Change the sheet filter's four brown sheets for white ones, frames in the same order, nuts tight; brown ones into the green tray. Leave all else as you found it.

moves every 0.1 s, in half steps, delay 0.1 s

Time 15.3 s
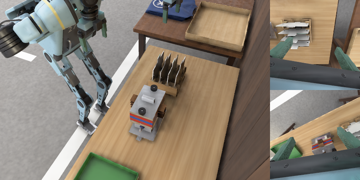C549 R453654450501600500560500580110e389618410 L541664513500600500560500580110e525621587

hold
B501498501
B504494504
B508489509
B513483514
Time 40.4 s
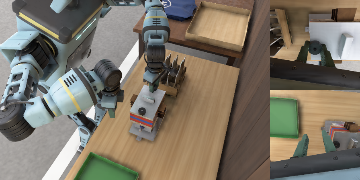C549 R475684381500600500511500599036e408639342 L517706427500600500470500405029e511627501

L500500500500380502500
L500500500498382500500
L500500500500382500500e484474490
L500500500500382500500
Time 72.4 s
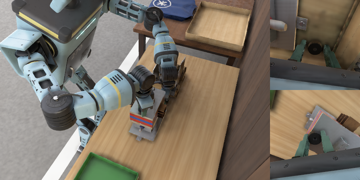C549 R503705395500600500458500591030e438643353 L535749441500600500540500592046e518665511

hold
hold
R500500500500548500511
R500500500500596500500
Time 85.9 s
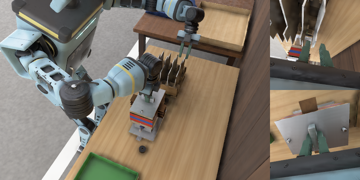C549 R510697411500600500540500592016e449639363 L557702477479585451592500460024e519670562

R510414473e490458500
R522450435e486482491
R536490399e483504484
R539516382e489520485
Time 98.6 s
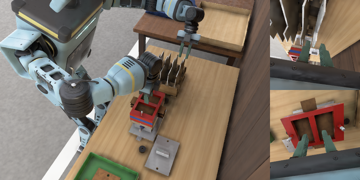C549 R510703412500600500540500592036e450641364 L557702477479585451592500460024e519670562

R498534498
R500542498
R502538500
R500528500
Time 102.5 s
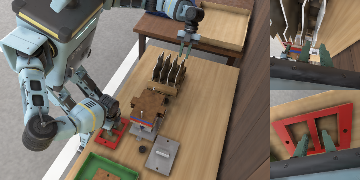C549 R467747397500600500540500592036e418662345 L557702477479585451592500460024e519670562

hold
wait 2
R500466500
R502430500
R502404500
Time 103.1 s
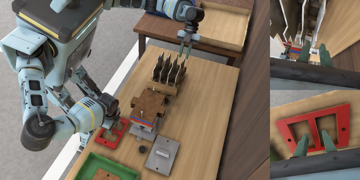C549 R467740397500600500540500592036e416658344 L557702477479585451592500460024e519670562

R502394502500500500503e487448493
R512388511e500446498
R526394520500500502506e523450507
R547414539e557458520
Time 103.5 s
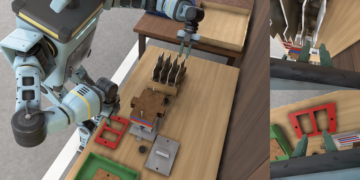C549 R469716399500600500540500592044e417647343 L557702477479585451592500460024e519670562

R568438555500500500507e586466537
R583460564e598476547
R586478567500500500505e597486553
R577488561e583492552
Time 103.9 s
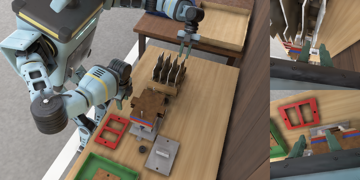C549 R488706414500600500540500592056e437642353 L557702477479585451592500460024e519670562

R561490550
R533494527
R511498508
hold
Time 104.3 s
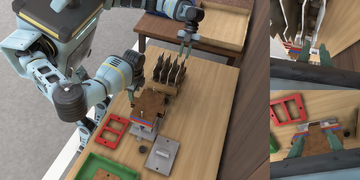C549 R494705419500600500540501592056e445641359 L557702477479585451592500460024e519670562

hold
R500520500
R500538500
R498544498
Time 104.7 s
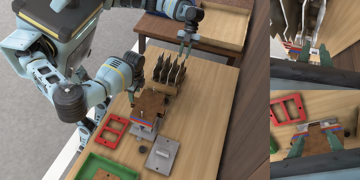C549 R494709419500600500540500592056e446643359 L557702477479585451592500460024e519670562

R498538498
R498528500
R500514500
hold
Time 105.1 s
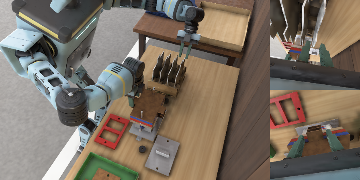C549 R494715419500600500540500592056e446647359 L557702477479585451592500460024e519670562

hold
R500500500500500500491
hold
hold
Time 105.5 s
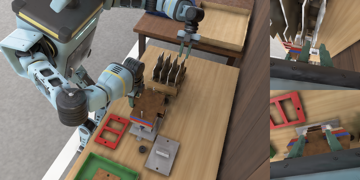C549 R494715419500600500540500592047e446647359 L557702477479585451592500460024e519670562

R500500500500500500491
hold
R500500500500500500491
hold
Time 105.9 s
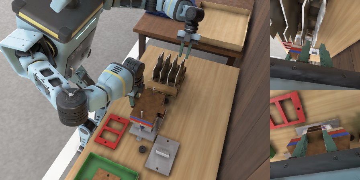C549 R494715419500600500540500592039e446647359 L557702477479585451592500460024e519670562

hold
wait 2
R500468500
R500434500
R500416500e490450498
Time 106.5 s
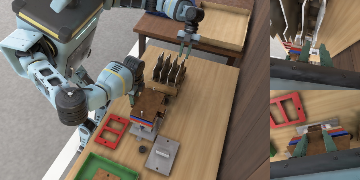C549 R494708419500600500540500592039e445643359 L557702477479585451592500460024e519670562

R497416495
R487420477
R471432453
R456462425
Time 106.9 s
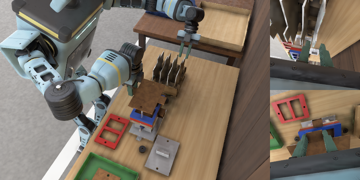C549 R491691414500600500540500592039e439635356 L557703478479584451592500460024e519670562

R444494406502502500500
R439516399e397518448
R439524399
R439528399
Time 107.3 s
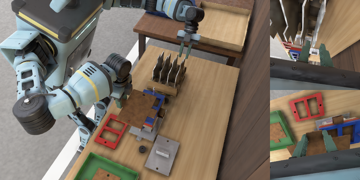C549 R478692392501600501540499591039e417638344 L557702477479584451592500460024e519670562

R437528399
R439526399
R439526399
R439526399500502502500
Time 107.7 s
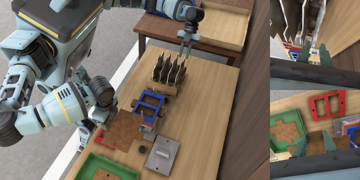C549 R465699370500600501540499591039e393645340 L557702477479584451592500460024e519670562

R439526399
R439528399
R441528402
R444540406
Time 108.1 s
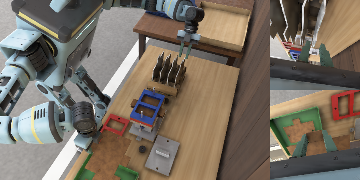C549 R452705348500600501541499591039e375649342 L557702477479584451592500460024e519670562

R449556414
R461582434
R474602458
R486614479
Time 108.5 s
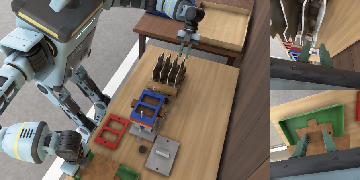C549 R444722333500600501541500591039e368652343 L557702477479585451592500460024e519670562

R495614493
R500600500
R500578502
R500544500e520502494
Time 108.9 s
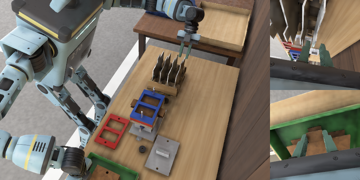C549 R443744332500600500541500591039e374655342 L557702477479585451592500460024e519670562

R500518500500502500517
hold
R500502502500500500500
hold
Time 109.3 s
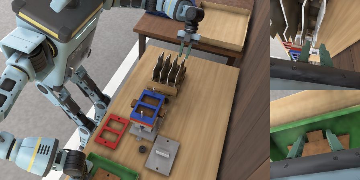C549 R443746332500600500542500591056e375655342 L557702477479585451592500460024e519670562

hold
hold
R500462500
R500422500
R502394500
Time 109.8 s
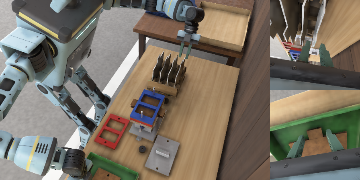C549 R443738332500600500542500591056e372653342 L557702477479585451592500460024e519670562

R502384502
R502378502
R507378508
R525390528
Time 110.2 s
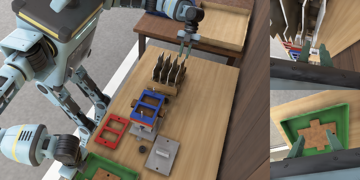C549 R444709333500600500542500591056e367651344 L557702477479584451592500460024e519670562

R545408550500500500496
R564440573
R576468587500498500494e579478482
R581488593e591474486
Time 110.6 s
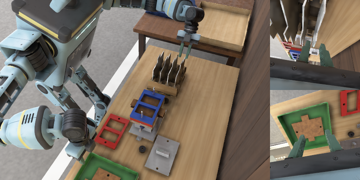C549 R458697350500600499541500591049e378648341 L557702477479585451592500460024e519670562

R583494593500500500497
R580498595
R582496595
R580496595
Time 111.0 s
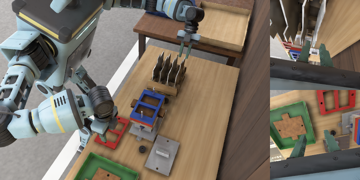C549 R476696371500600500541501591046e401643340 L557702477479585451592500460024e519670562

R582496595500498500495e612478523
R583496593
R582496595
R580498595
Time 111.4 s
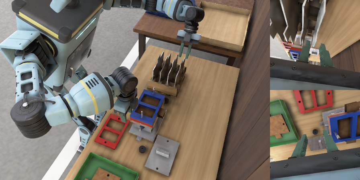C549 R491696389499600499540501591041e426639348 L557702477479585451592500460024e519670562

R581498593500498498495e602492558
R579508590e593494563
R570524584e583506562
R542552552e551522539
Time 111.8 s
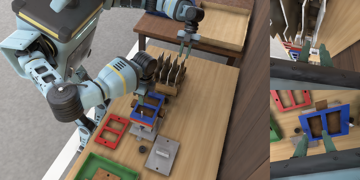C549 R508698409499600500540501592036e447639361 L557702477479585451592500460024e519670562

R517568518
R502548500
R498518498
hold
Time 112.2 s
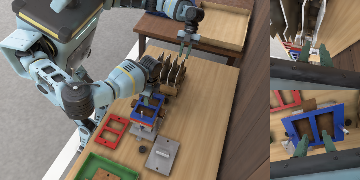C549 R510707412500600500540500592036e450644363 L557702477479585451592500460024e519670562

hold
R500518500
R500536498
R500542500
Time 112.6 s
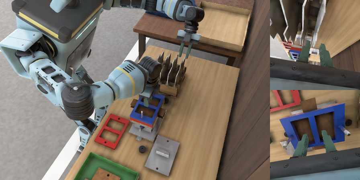C549 R510711412500600500540500592036e450646363 L557702477479585451592500460024e519670562

R500536500
R500526500
R500514500
R500506500
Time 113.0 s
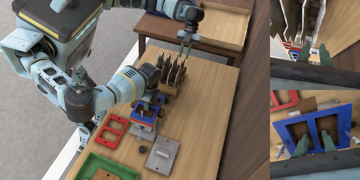C549 R510717412500600500540500592036e451649363 L557702477479585451592500460024e519670562

hold
R500500500500500500464
hold
hold
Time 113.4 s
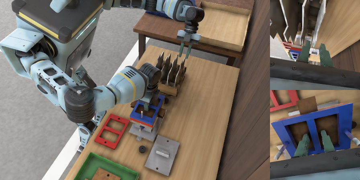C549 R510717412500600500540500592018e451649364 L557702477479585451592500460024e519670562

hold
hold
hold
R500468500
R500436500
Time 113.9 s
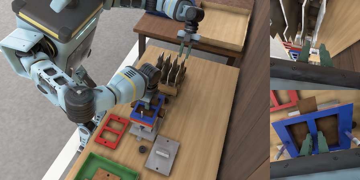C549 R510715412500600500540500592015e451648363 L557703477479585451592500460024e519670562

R500416500
R500414500
R500412500e495454503
R494420499e492458500
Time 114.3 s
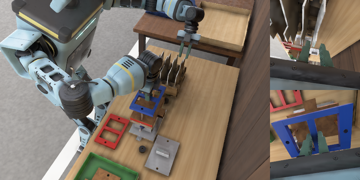C549 R510696412500600500540500592015e449639363 L557702477479585451592500460024e519670562

R469444491e473472482
R437478479e451488461
R413514467e433506447
R401542465e424522443
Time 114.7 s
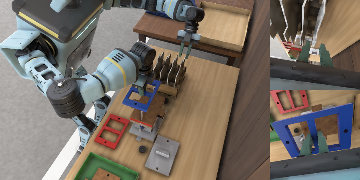C549 R498691408500600500540500592015e440636356 L557702477479584451592500460024e519670562

R399552466e417524446
R401554467e418528454
R407564468e418532460
R416578472e425538468
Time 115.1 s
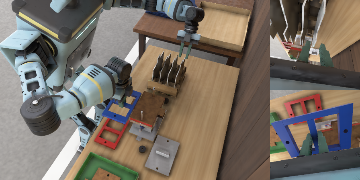C549 R476703400500600500540500592015e422642345 L557702477479584451592500460024e519670562

R439594479e451544481
R460608485e471548490
R481614494e496550499
R492612498e509550504
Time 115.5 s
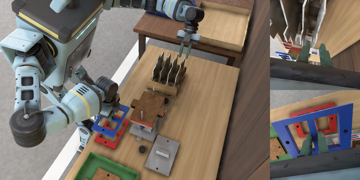C549 R467726397500600500540500592015e414652343 L557702477479585451592500460024e519670562

R498598500e515546507
R500576498e513534507
R500544500
R500520500500500500521
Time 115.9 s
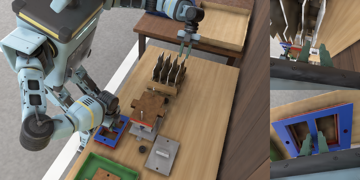C549 R467743397500600500540500592015e417660344 L557702477479585451592500460024e519670562

hold
hold
hold
hold
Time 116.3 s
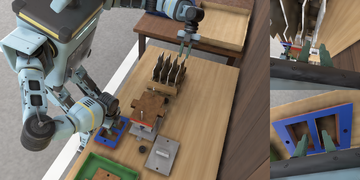C549 R467744397500600500540500592036e417660344 L557702477479585451592500460024e519670562

hold
R500462500
R502422502
R507396506
R514390511500500500507
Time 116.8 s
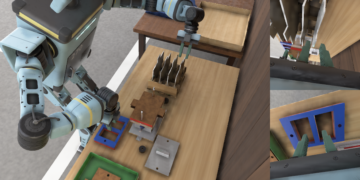C549 R467729397500600500540500592036e415654343 L557702477479584451592500460024e519670562

R540402531e544452515
R567422553500500500508e580458529
R586450569e605472547
R591474574500500502505e610486558
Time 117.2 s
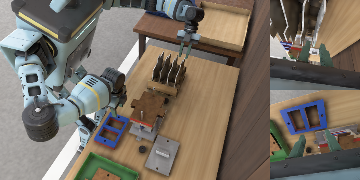C549 R480712407500600500540500592051e430646349 L557703477479585451592500460024e519670562

R584484567e592492556
R567488553e569496549
R537494530
R510500510
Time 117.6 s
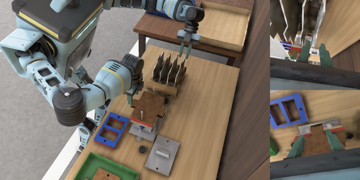C549 R494710419499600500540501592056e446645359 L557702478479585451592500460024e519670562

hold
hold
R500518498
R500536498
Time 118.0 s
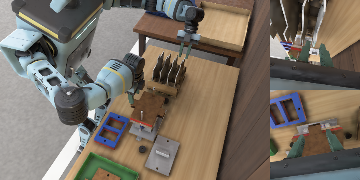C549 R494711419500600500540500592056e446646359 L557702477479585451592500460024e519670562

R498542498
R500538500
R500528500
R500516500
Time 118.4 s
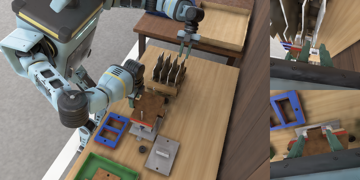C549 R494719419500600500540500592056e446650359 L557702477479585451592500460024e519670562

hold
hold
R500500500500500500491
hold
hold
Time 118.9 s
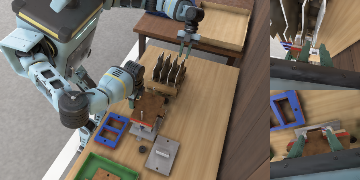C549 R494720419500600500540500592048e446650359 L557702477479585451592500460024e519670562

R500500500500500500491
hold
R500500500500500500491
hold
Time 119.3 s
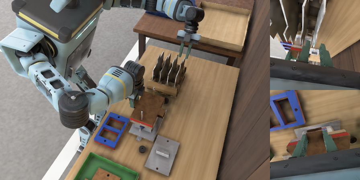C549 R494720419500600500540500592039e446650359 L557702477479585451592500460024e519670562

hold
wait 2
R500468500
R500436500
R500418500e493452496
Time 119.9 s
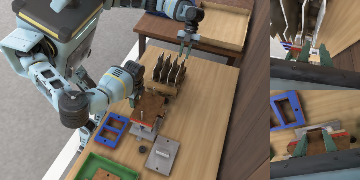C549 R494715419500600500540500592039e446647359 L557702477479585451592500460024e519670562

R500416500500500500500
R500414500
R497418495
R485430474
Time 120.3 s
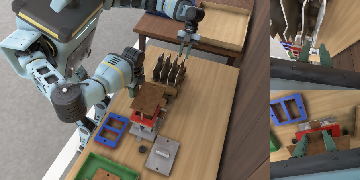C549 R494697419500600500540500592039e444638359 L557702477479584451592500460024e519670562

R471450451
R454484425e428496454
R444514406502502500500e404512443
R439526399
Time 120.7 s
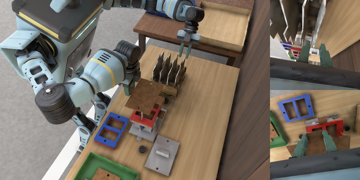C549 R485690403500600500540500592039e428636349 L557702477479584451592500460024e519670562

R439528399
R439526399
R439526401
R439526401
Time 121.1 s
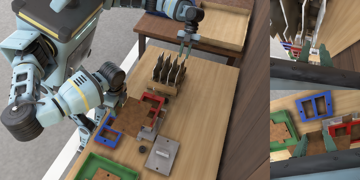C549 R472696381500600501540499591039e405643341 L557702477479584451592500460024e519670562

R441526400
R441526400500502502500
R441526402
R439526401
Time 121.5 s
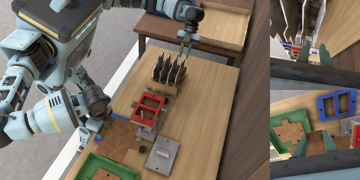C549 R461701361500600501541499591039e383648340 L557702477479584451592500460024e519670562

R439528401
R442540406
R449556414498502500500
R461578433
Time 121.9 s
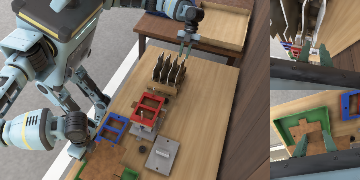C549 R448709340500600501541500591039e369651343 L557702477479584451592500460024e519670562

R475598456
R486612479
R495614493
R500598500
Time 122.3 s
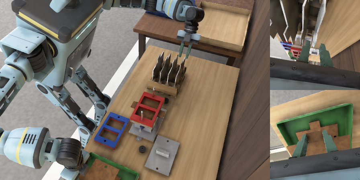C549 R443731332500600500542500591039e371653343 L557702477479585451592500460024e519670562

R502576500
R500544500e520504494
R500518500500500500517e509496498
R502504500
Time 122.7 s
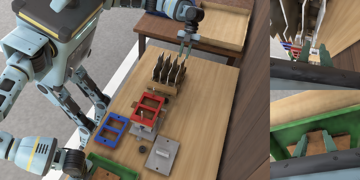C549 R443745332500600500542500591039e375655342 L557702477479585451592500460024e519670562

R500502502
hold
hold
hold
R500462500
